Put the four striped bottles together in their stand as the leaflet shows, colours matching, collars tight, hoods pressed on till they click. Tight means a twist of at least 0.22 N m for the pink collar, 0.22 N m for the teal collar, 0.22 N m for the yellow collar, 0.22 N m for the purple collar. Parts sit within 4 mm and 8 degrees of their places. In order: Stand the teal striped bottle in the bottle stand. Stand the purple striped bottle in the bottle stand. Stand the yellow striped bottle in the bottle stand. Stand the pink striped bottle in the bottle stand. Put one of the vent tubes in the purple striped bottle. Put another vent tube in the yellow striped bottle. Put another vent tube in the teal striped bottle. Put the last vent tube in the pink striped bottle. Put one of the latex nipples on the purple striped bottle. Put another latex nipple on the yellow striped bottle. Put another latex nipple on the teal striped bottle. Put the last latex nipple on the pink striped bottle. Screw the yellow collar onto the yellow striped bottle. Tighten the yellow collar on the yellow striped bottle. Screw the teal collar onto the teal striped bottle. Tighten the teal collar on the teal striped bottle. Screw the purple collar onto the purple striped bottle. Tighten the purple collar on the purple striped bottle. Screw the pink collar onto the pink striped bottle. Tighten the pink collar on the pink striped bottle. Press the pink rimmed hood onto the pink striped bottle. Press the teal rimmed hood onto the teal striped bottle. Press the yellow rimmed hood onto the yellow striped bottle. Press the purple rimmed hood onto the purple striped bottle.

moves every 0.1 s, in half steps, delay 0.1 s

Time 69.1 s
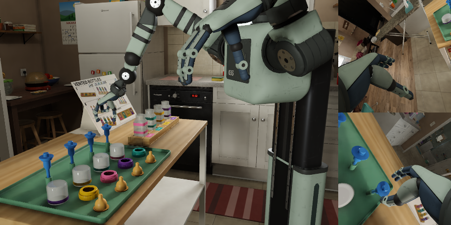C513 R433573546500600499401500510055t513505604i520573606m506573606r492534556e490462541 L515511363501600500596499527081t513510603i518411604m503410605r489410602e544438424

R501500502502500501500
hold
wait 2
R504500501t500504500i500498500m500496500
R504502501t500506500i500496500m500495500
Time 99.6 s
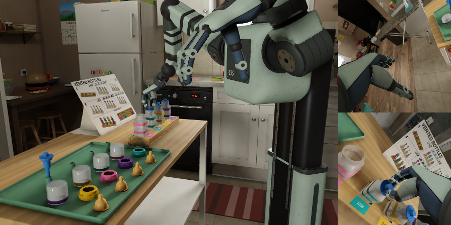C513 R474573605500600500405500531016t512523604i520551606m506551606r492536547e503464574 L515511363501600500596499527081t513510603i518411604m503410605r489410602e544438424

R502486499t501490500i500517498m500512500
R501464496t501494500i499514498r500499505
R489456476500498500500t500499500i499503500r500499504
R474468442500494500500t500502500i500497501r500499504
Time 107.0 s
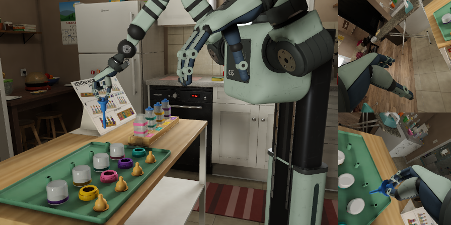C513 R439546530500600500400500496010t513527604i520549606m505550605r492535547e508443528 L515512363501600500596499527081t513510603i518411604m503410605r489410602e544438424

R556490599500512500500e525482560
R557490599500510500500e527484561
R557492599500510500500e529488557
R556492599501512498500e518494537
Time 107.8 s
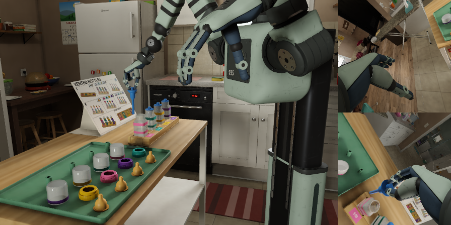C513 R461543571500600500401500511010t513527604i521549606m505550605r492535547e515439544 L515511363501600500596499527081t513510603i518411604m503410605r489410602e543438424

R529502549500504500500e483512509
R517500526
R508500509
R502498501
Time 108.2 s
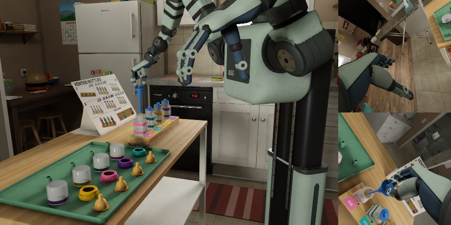C513 R465543579500600500401500514010t513527604i521549606m505550605r492535547e513441546 L515511363501600500596499527081t513510603i518411604m503410605r489410602e544438424

hold
hold
Rt501512496i498493497r500501499
R502498499
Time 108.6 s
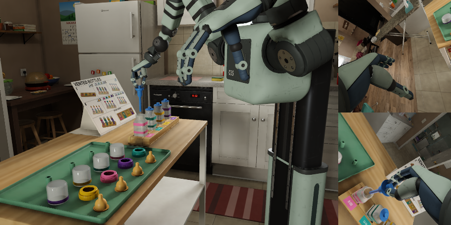C513 R465543579500600500401500514010t513527604i520549606m505550605r492535547e513441546 L515511363501600500596499527081t513510603i518411604m503410605r489410602e544438424

hold
hold
hold
R501514498
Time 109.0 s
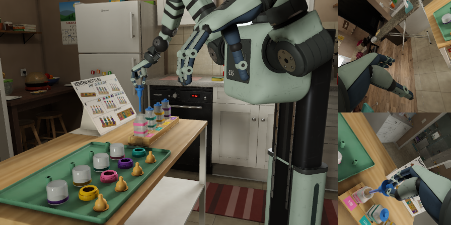C513 R465543579500600500401500514010t513527604i520548605m505549605r492536546e513441546 L515511363501600500596499527081t513510603i518411604m503410605r489410602e544438424

R501532498
R502556501
R502576501
R501586502
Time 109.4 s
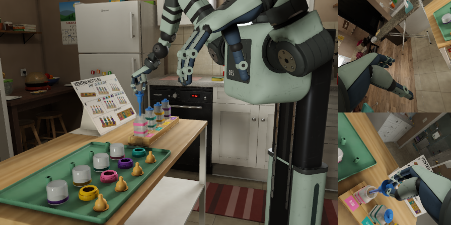C513 R465557579500600500401500514010t513527604i520548605m505549605r492536546e506447552 L515511363501600500596499527081t513510603i518411604m503410605r489410602e544438424

R502584501
R502572499
R504556499
R504536499
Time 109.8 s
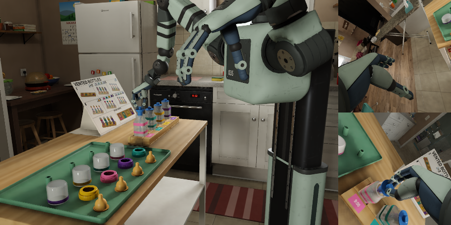C513 R465570579500600500401500514010t513527604i520548605m505549605r492536546e498458560 L515511363501600500596499527081t513510603i518411604m503410605r489410602e544438424

R502522499
hold
R502502499
hold
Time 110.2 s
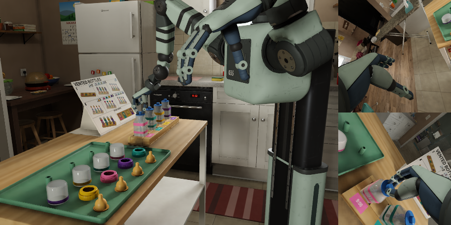C513 R465573579500600500401500514009t513527604i520548605m505549605r492536546e497460562 L515511363500600500596499527081t513510603i518411604m503410605r489410602e544438424

hold
Rt500509497i499495498m500496498
Rt500503499i500498499m500499499
Rt500499500i500501500m500501500
hold
Rt500499500i500501500m500501500
Rt500499500i500501500m500501500
Rt500497500i500503500m500503500
R502498499t500493500i500509500m500508500r500499502
R501484490500496500500t500488500i500515500m500510500r500498505
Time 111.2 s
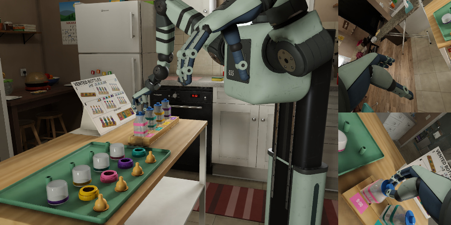C513 R465573579500600500401500514016t513524604i520551605m505553605r492536547e497460561 L515511363501600500596499527081t513510603i518411604m503410605r489410602e544438424

R499472475500490500500t500485500i500515500m500512500r500498506
R496486446500480500500t500488500i500512500m500511500r500498505
R494510423500470500500t500493500m500509500r500500504
R494526417500464500500t500498500r500500503
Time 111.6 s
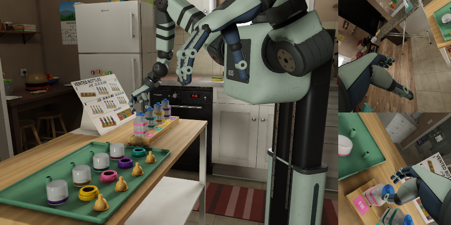C513 R464571571500600500400500503046t513509604i520569605m505567605r492534553e497458557 L515511363500600500596499527081t513510603i518411604m503410605r489410602e544438424

R497528420500462500500
R503528423500462500500
R508526425499462502500
R513526429499462502500e475530486
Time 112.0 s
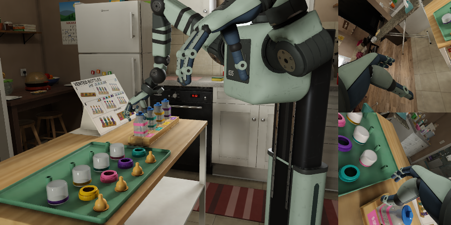C513 R464577554501600500403501475050t513508604i520570605m505570605r492534555e492463555 L515511363501600500596499527081t513510603i518411604m503410605r489410602e544438424

R517526430500462500500e476530484
R521526431500462500500e477528485
R525526432500464500500
R529528432498464499500
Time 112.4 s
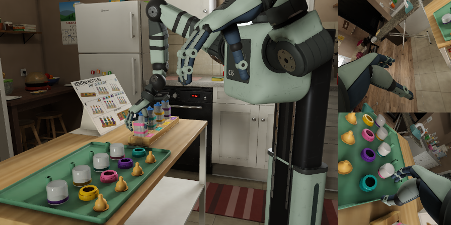C513 R468583539500600500414500449050t513508604i520570605m505570605r492534555e487469552 L515511363501600500596499527081t513510603i518411604m503410605r489410602e544438424

R536528431498462499500
R540528431499464502500
R541528433499468502500
R536524444500474500500
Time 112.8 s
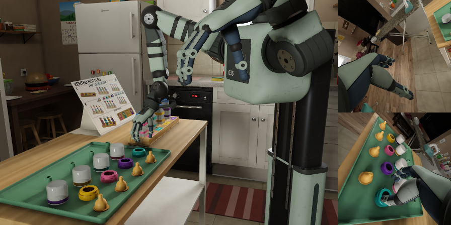C513 R476590522500600500432500427050t513508604i520570605m505570605r492534555e483477548 L515511363501600500596499527081t513510603i518411604m503410605r489410602e544438425

R529518459500480500500
R517510478
hold
hold
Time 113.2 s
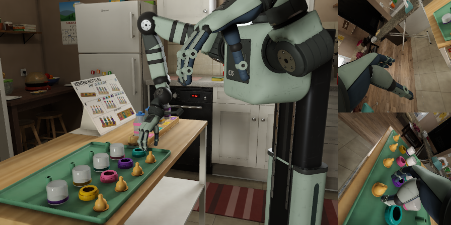C513 R480592517500600500439500421050t513508604i520570605m505570605r492534555e481480545 L515512363501600500596499527081t513510603i518411604m503410605r489410602e544438424

hold
R502514501t500503500i500498500m500499500
R502528501t500506500i500494500m500495500
R501540502500498500500t500506500i500491500m500492500
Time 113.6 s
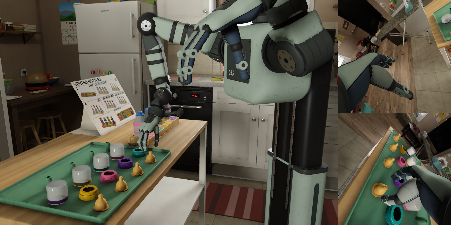C513 R480595517500600500439500421048t513509604i520569605m505570605r492534555e480484545 L515511363500600500596499527081t513510603i518411604m503410605r489410602e544438424

R501542502t500505500i500495500
R502536501t500504500i500495500m500496500
R502526501t500504500m500496500
R502514501t500504500
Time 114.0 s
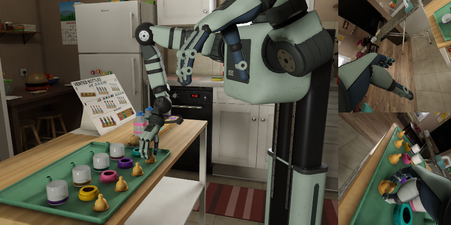C513 R480603517500600500439500420034t513515604i520562605m505562605r492534555e478492546 L515511363501600500596499527081t513510603i518411604m503410605r489410602e544438424

Rt500501500m500499500
Rt500506499i499496499m500498499r500500499
Rt500501500i500499500m500499500r499500500
Rt500504500i500498500
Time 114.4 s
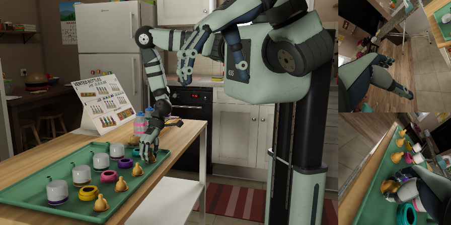C513 R480604517500600500439500421028t513519604i520559605m505560604r492534555e478493546 L515511363501600500596499527081t513510603i518411604m503410605r489410602e544438424

R502494501t501508499i500496500m500497500r500500498
R504478507500502500500t501511498i499495499m500495499
R504460522500506500500t500507498i499497499m500497499
R508454550500510500500t500505499i499496499m500496499r500500498
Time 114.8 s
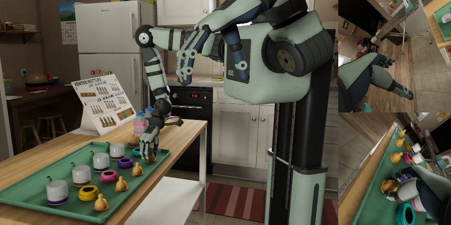C513 R480600519500600500438500422024t513522604i520558605m505558605r492534553e479488547 L515512363501600500596499527081t513510603i518411604m503410605r489410602e544438424

R511454579500516500500t500501500i500498500m500498500r500500498
R513458594500522500500r500500498
R513460602500524500500i500499500r500501499
R514462605500524500500t500501500m499500500e537468555
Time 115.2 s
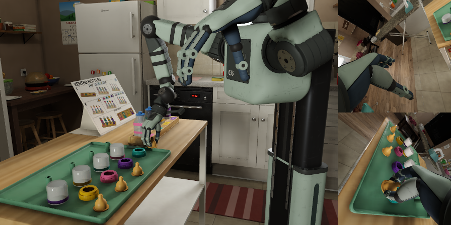C513 R482592535500600500429500430024t513521604i520557605m505558605r492534551e486480562 L515511363500600500596499527081t513510603i518411604m503410605r489410602e544438424

R514462603500526500500r500500501e536468547
R513462602500528500500t499500500r500500502e534468538
R513460602500528500500i501500500m501500500
R514462603500528500500r500500502
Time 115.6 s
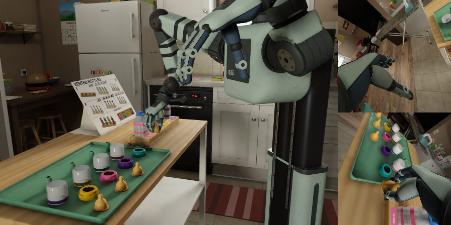C513 R484584557500600500416500445025t512520605i520558605m505558605r492534552e494473571 L515511363501600500596499527081t513510603i518411604m503410605r489410602e544438424

R514462603500530500500t501501500
R512462604500530500500i499500500
R513460602502530501500
R513462602502530501500
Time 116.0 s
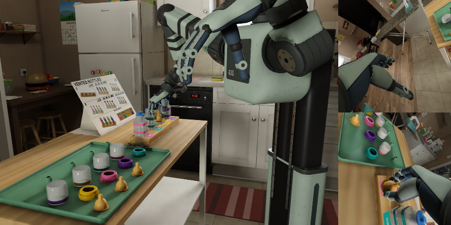C513 R486576580500600499406500465026t513519605i520558605m506558605r492534554e501468576 L515511363501600500596499527081t513510603i518411604m503410605r489410602e544438424

R513464602500530500500t500501500r500500501
R514468605500530500500
R514472605500532500500
R513476607502532501500
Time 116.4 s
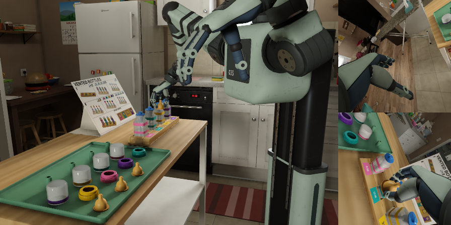C513 R488568602500600499401500487027t513519605i520558605m506558605r492534554e506467581 L515511363501600500596499527081t513510603i518411604m503410605r489410602e543438424

R515480607502530499500
R515484607501530498500
R513490607500528500500
R513498607502528501500
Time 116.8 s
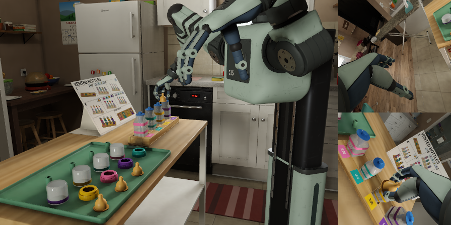C513 R490565629501600499401501512027t513519605i520558605m506558605r492534555e512470588 L515511363501600500596499527081t513510603i518411604m503410605r489410602e543438424

R513502607502526501500
R512504596502524501500
R512506583502520501500
R509504567502516501500
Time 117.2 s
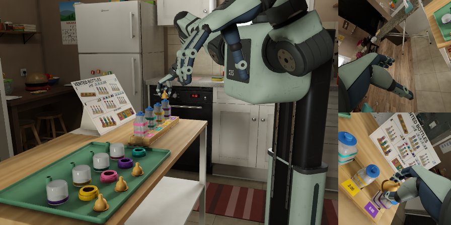C513 R492566648500600499404500527027t513519605i520558605m506558605r492534555e519478596 L515511363501600500596499527081t513510603i518411604m503410605r489410602e543438424

R508502550502512501500
R504500526
hold
R502498499
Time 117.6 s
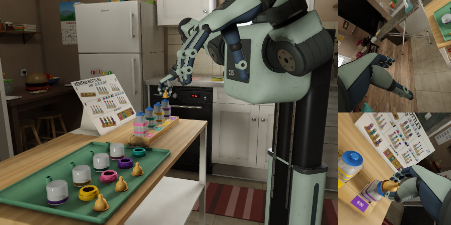C513 R493566657500600500406500534027t513519605i520558605m506558605r492534555e522482598 L515511363501600500596499527081t513510603i518411604m503410605r489410602e543438424

hold
hold
R499502502
R495504503
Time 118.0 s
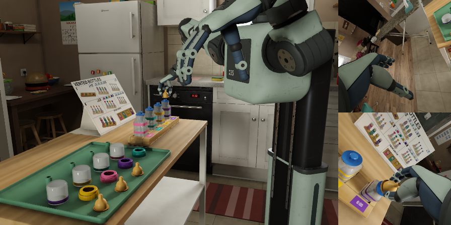C513 R493566657500600500406500534027t513519605i520558605m506558605r492534555e522482599 L515511363501600500596499527081t513510603i518411604m503410605r489410602e543438424

R496508501
R500510500500504500500
R502512501500516500500
R502512499500530500500
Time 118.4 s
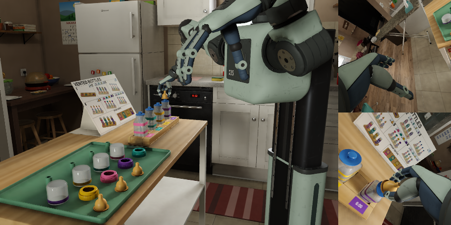C513 R492569658500600500408500539027t513519605i520558605m506558605r492534555e521483599 L515511363501600500596499527081t513510603i518411604m503410605r489410602e543438424

R502510499502536501500
R502508499502538501500
R502506501500538500500
R502506501500534500500
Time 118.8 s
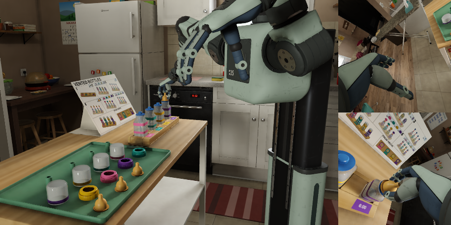C513 R492571658500600500420500559027t513519605i520558605m506558605r492534555e517479595 L515511363501600500596499527081t513510603i518411604m503410605r489410602e543438424

R502502501500522500500
hold
hold
hold
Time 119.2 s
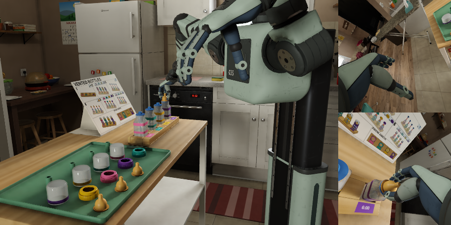C513 R492572658500600500428500569027t513519605i520558605m506558605r492534555e516477594 L515511363501600500596499527081t513510603i518411604m503410605r489410602e543438424

Rt500501500
Rt500499500
Ri500501500m500501500
Rt500499500
Rt500499500i500502500m500502500
Rt500498500i500502500m500502500
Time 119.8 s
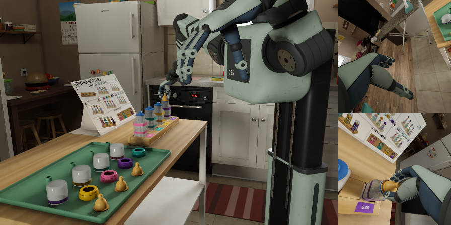C513 R492572658500600500428500569029t512518605i520559605m506559605r492534555e516477594 L515511363501600500596499527081t513510603i518411604m503410605r489410602e543438424

Rt500495500i500505500m500505500
R502494499t500493500i500508500m500508500
R502474499t500492500i500509500m500509500r500500501
R502450494
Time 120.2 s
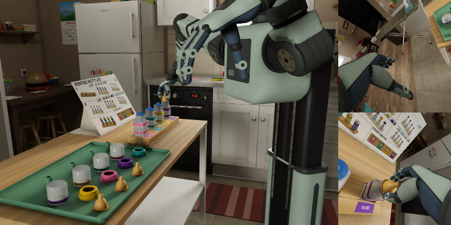C513 R492570658500600500428500569044t512511605i520567605m506567605r492534555e516476593 L515511363501600500596499527081t513510603i518411604m503410605r489410602e543438424

R495438475500496500500
R486440452500490500500
R475460423500482500500
R469486405499476502500e480460456
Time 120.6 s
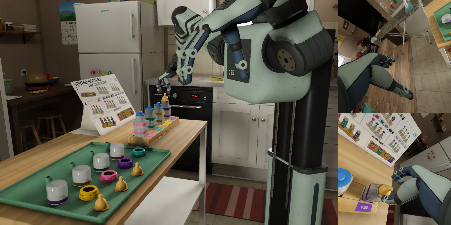C513 R489560651500600500425500566049t512508605i520570605m506570605r492534555e512466585 L515511363501600500596499527081t513510603i518411604m503410605r489410602e543438424

R465502395499472502500e481468459
R466506393500470500500
R468506394500470500500
R470504394500468500500
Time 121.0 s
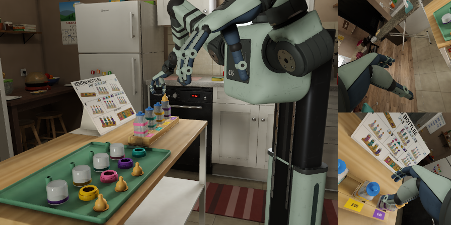C513 R482560629500600500413500549049t512508605i520570605m506570605r492534555e508460576 L515511363501600500596499527081t513510603i518411604m503410605r489410602e543438424

R472504393500468500500
R473504391498466501500
R473504391498466501500
R475506392500466500500
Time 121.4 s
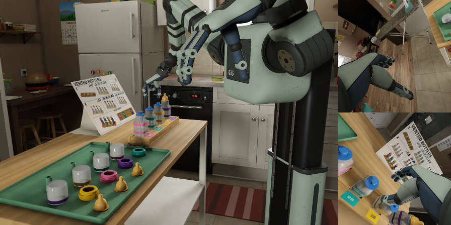C513 R476562606500600500403500526049t512508605i520570605m506570605r492534555e504457568 L515511363501600500596499527081t513510603i518411604m503410605r489410602e543438424

R479510391500466500500
R481512392498464499500
R483514392498464499500
R485518391500464500500
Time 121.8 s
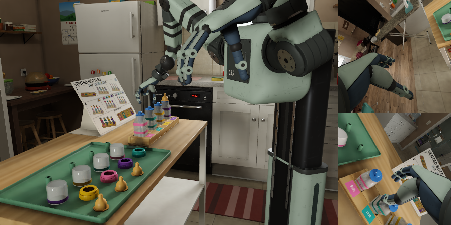C513 R471564582500600500400500500049t512508605i520570605m506570605r492534555e500456560 L515511363501600500596499527081t513510603i518411604m503410605r489410602e544438424

R487520391499466502500
R489524392499466502500
R493528393500466500500
R497530394500466500500
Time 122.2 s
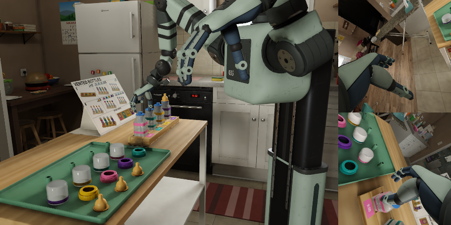C513 R468569559500600500403500475049t512508605i520570605m506570605r492534555e495458552 L515511363501600500596499527081t513510603i518411604m503410605r489410602e544438424

R497532394498466499500
R499534395498468499500
R501534396500468500500
R503534394499468502500e470534434
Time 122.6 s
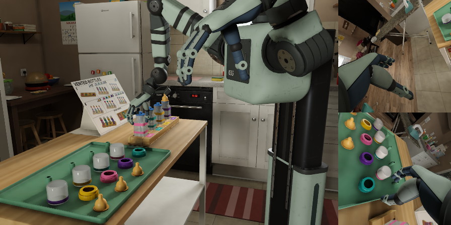C513 R468577536500600500412501452049t512508605i520570605m506570605r492534555e488464542 L515511363501600500596499527081t513510603i518411604m503410605r489410602e544438425

R505534395499470502500
R505534395500472500500
R505534395500472500500
R506534397500474500500
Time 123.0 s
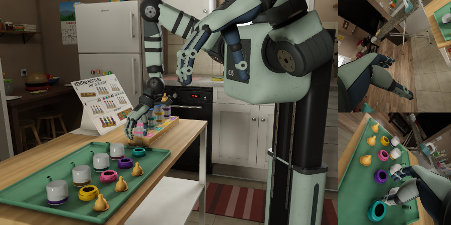C513 R469584514500600500425500434049t512508605i520570605m506570605r492534555e484471526 L515511363501600500596499527081t513510603i518411604m503410605r489410602e544438425

R508530406498478499500
R509526417498480499500
R505520435500484500500
R505516451500488500500
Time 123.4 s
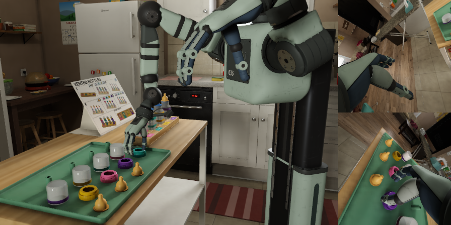C513 R470591493500600500438500422049t512508605i520570605m506570605r492534555e485476513 L515512362501600500596499527081t513510603i518411604m503410605r489410602e544438425

R504508474
hold
R501498502499500502500
hold
